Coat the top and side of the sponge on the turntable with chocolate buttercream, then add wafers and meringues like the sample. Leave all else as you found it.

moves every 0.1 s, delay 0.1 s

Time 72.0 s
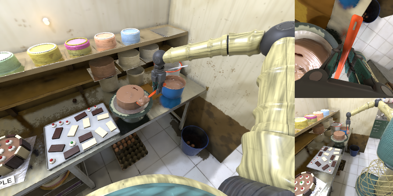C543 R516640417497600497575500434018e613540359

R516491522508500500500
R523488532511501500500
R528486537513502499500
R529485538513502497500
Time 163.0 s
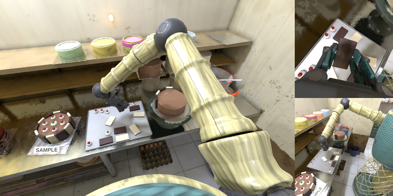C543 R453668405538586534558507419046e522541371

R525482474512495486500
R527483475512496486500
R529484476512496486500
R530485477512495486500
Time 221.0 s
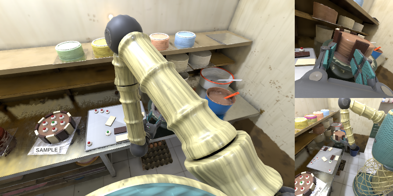C543 R509657372538516591593498462054e483535351

R459505515482499505500e526468499
R459507515482499506500
R460509516482499506500
R460510516482499506500
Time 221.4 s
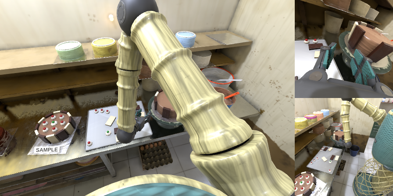C543 R492660379535542584593495464054e494521352

R459511514483499507500
R459513513483499507500
R459514514483499507500
R459516514483500507500
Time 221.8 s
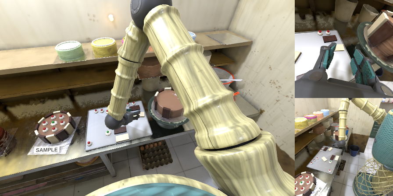C543 R474665385529564571594494466054e503518355

R460518513483500507500
R459519512483499508500
R458520512483499508500
R458521512483499509500
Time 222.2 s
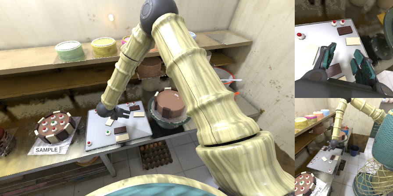C543 R455672390522583552595495468054e509524361

R459523511483499509500
R459525510484499509500
R460525510484499509500
R467522508487499507500
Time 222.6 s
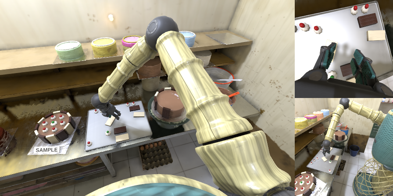C543 R437682394511595530595498470054e513538368

R476517506491499506500
R486510503495499504500
R493505501497500502500
R498503500
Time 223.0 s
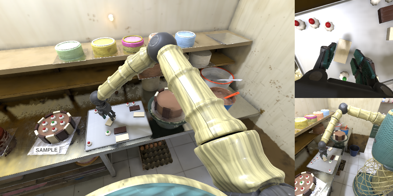C543 R427687397504598518596501471054e515552372

hold
hold
hold
R500508501
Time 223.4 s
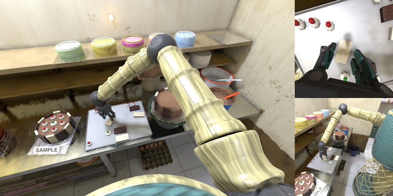C543 R427688397504598517596501471054e515554373

R501516502
R501520503
R501519503
R501514502
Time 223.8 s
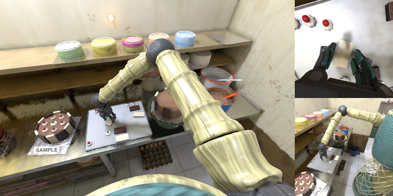C543 R428695398504598517596501471054e514558373

R500508501
R500503501
R500501500
R500500500500500501488
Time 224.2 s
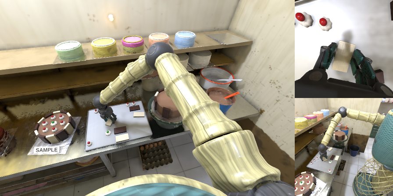C543 R428698399504598517596501471054e513561373

hold
R500499500500500500500
hold
R500498500
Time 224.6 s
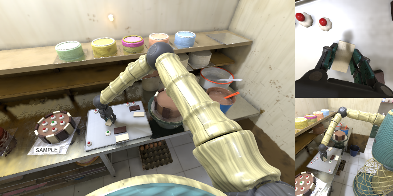C543 R428698399504598517596502471046e514561373

R500492499500500500493
R499484497500500500504
R500472495502501499500
R503464494505502497500
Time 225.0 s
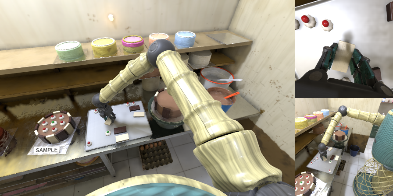C543 R428691397504598518596502470046e514555373

R507466496509503495500
R512473498512504494500
R515478500515505493500
R517479500516506492500
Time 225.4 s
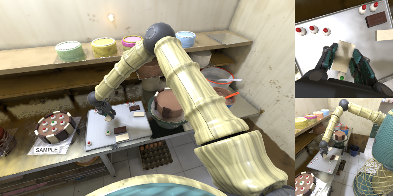C543 R432680397511594532594500466046e511543369

R519480499516507491500
R520481498516506491500
R521482497516506490500
R523482496515506490500
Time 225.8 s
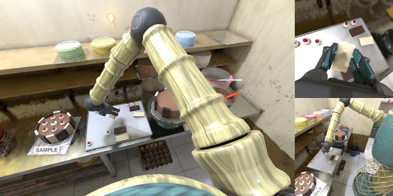C543 R440671396525582551591499458046e501531361

R524483496515506490500
R525484495515507490500
R526485494515507490500
R527486493515506490500e482501490
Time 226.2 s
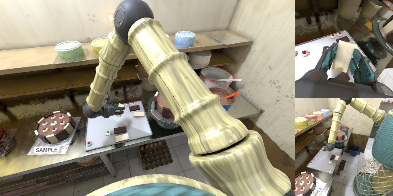C543 R451664394541565565586497449046e491525353

R529486493515506489500e491507498
R531488492515507489500e497513505
R533489491514507489500e499516507
R533490490514507489500e492513501
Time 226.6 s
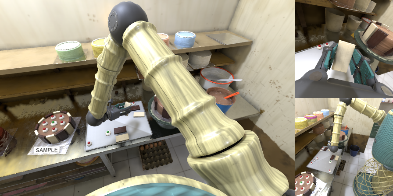C543 R464659391555542572580497440046e487527351

R535491489514507488500e485512496
R536491488514508488500
R538493487514508488500
R541495486513508488500
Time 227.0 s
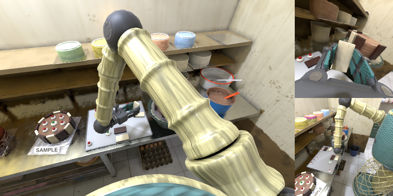C543 R480655386568518572573498432046e483532350

R543495485513508488500
R542496485512508488500
R537498486510507490500
R531499489508506492500
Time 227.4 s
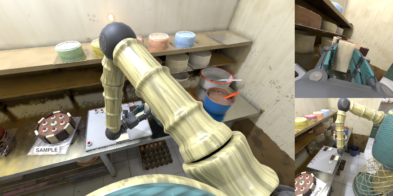C543 R498653380576493565565499424046e478539350

R520500492505505495500
R510500495503503497500
hold
R501500499
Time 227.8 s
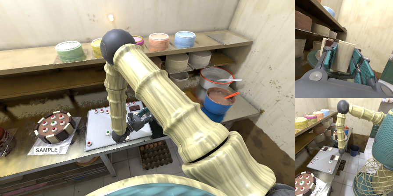C543 R505653378578483560561501420046e477544351

hold
hold
hold
hold
R505502504
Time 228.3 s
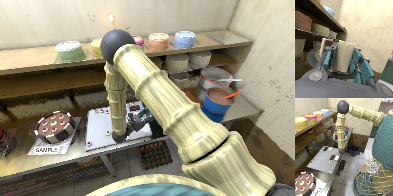C543 R505653378579483560561501420046e477544351

R511504508
R514504510
R513504510
R509504507
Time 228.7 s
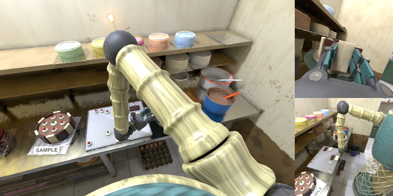C543 R509654381579483559560501420046e479545353

R506504504
R503503502
R501501500500500499510
R500500499500500499508
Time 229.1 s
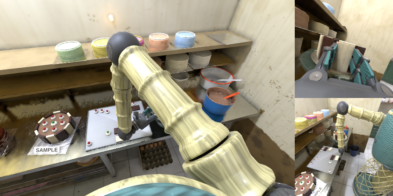C543 R512656383579483560561501420046e481547354

hold
R499500500
R499500500
R496500497
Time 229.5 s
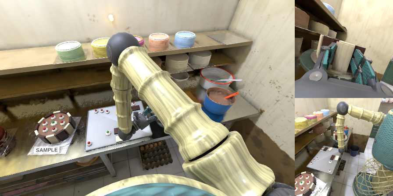C543 R512656383578483560561500420054e480547354

R492500494500500501500
R492503494499500503500
R495505496497500505500
R498508498495500507500
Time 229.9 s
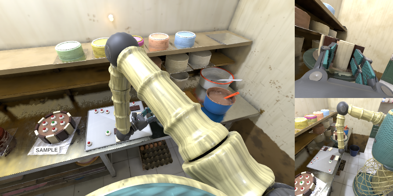C543 R510657381579485560561501420054e480547354

R499509499494500509500
R499507499495500507500
R499504499496500504500
R499502499498500502500
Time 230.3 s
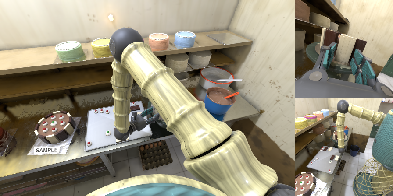C543 R509660381580498561561501420054e483544356

R500500500
hold
R500500500500500500462
R500500500
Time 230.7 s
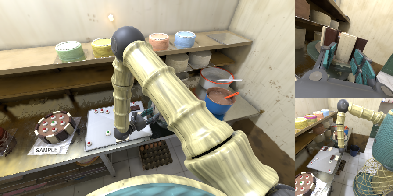C543 R509660380580500561561501420054e485543356

hold
hold
hold
R504500503
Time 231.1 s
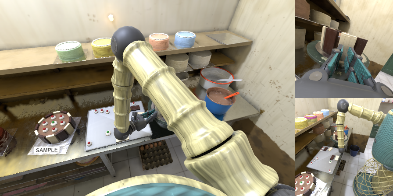C543 R509661380580500561561501420016e485543356

R508500506
R509500507
R508499505
R504499502
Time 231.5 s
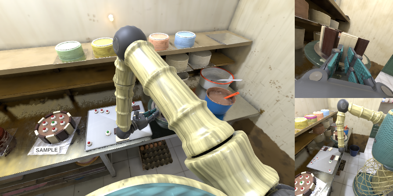C543 R512661383580500561561501420016e486543357

hold
R500500500
hold
hold
hold
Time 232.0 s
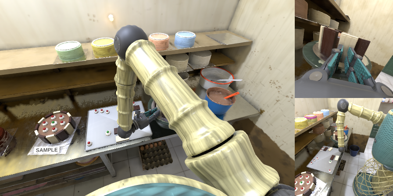C543 R513661383580500561561501420016e487543357

R491497493
R484496485499500501492
R484496477497500504500
R491496473495500507484
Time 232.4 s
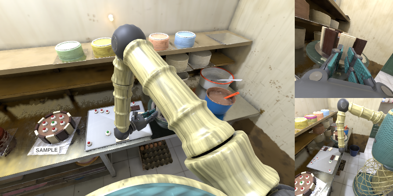C543 R508659377579504561561501421007e485540355

R505496477493500510500
R517498484492500512500
R522500493492500510500
R521502500494501508500
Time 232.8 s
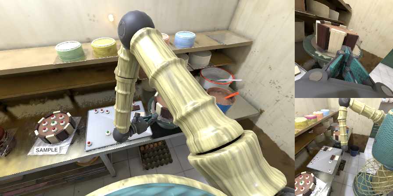C543 R511658370577521560561501421000e492533357

R514506503497501505500
R508511502498500502500
R503512501
R499509502
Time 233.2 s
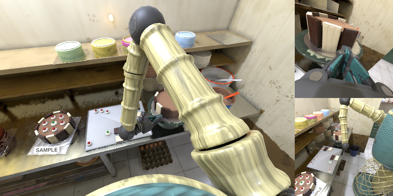C543 R517662371576528559561501421000e500531360

R492504507500503500500
R485502513500506500500
R480502519500508500500
R479502523500508501500
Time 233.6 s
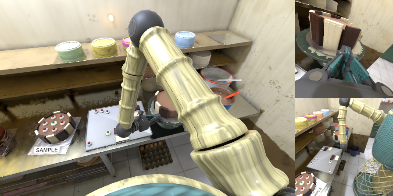C543 R512663375580527554556501417000e499533361

R480502525500508501500
R482502527500508501500
R484502528500508501500
R487502530500508500500
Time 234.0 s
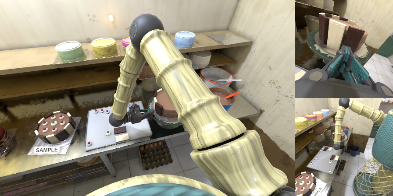C543 R504663386586528543544501410000e500536362

R490502531500508500500
R492502531500508501500
R495502532500508501500
R498502532500508501500
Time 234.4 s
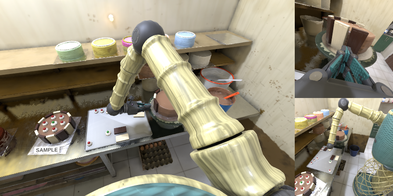C543 R499663399591528531532501405000e501541364

R500502528500507500500
R501502522500505500500
R501502512500503501500
hold
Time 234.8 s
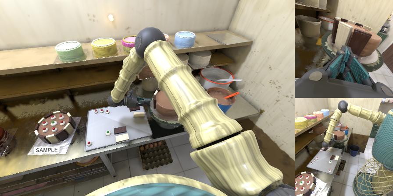C543 R499663410594527521522501402000e503546367

R500502500
hold
R499500500
R495491500
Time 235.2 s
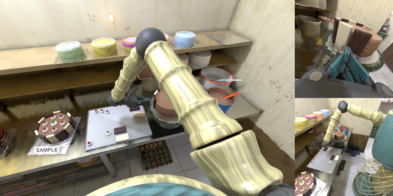C543 R499663410594528521521501402000e503547367

R489481499500499501509
R484480493499500504500
R480488486498500508520
R477499480497500512500
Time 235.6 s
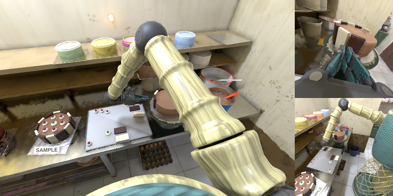C543 R494656408592532521522501402012e504541366

R475508475496500515512
R474512473495500517500
R474514474495500518509
R475515476495501518500
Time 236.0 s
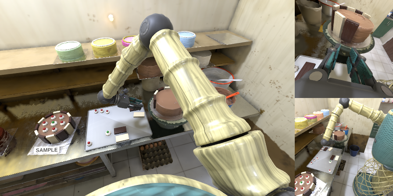C543 R483659397582553519523500403034e508536365

R475516479495501518506
R476517481495500518500
R476518483495500518505
R477518484495501519500
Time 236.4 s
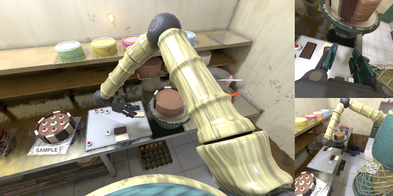C543 R472666388566574515523499403047e515536368

R477519485495501519504
R478520487495500519500
R478521488495500519500
R479521490495501518500
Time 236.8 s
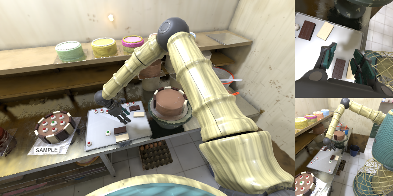C543 R462674382543590508523498403053e523540371

R479521491495501518503
R480522492495501519500
R480521493495501519500
R483519494496500516500
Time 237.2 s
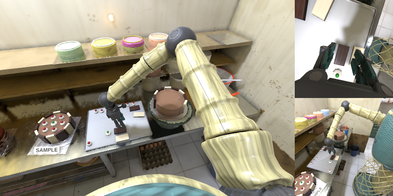C543 R452684378515599500523496403056e535551376

R486515496497500513500
R492511498498501509500
R496506499499501505500
hold
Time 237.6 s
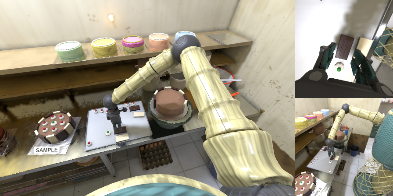C543 R447689377502600497523496403056e540556378

hold
hold
R500508500
R500516500
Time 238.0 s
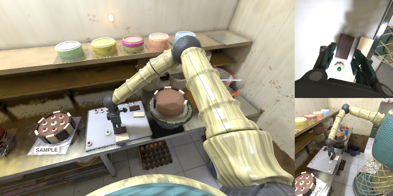C543 R447689377501600496523496403056e540557378

R500520500500499500500
R500519500
R500514499
R500508500
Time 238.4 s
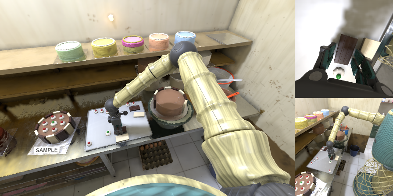C543 R447698377501600496524496403056e538562379

hold
R500501500
R499500500500500500486
hold
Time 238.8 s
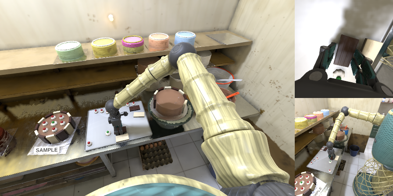C543 R447699377501600496524496403056e538563379

hold
hold
R500499499
R500493499500500500493
R501484500500500500504
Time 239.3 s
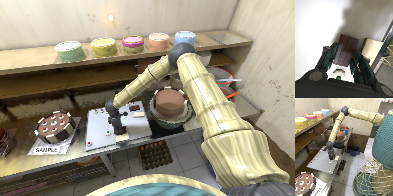C543 R447699377501600496524496403046e538563379

R504470500500499498500
R510461499500497495500
R519461498500494491500
R528465498500492486500
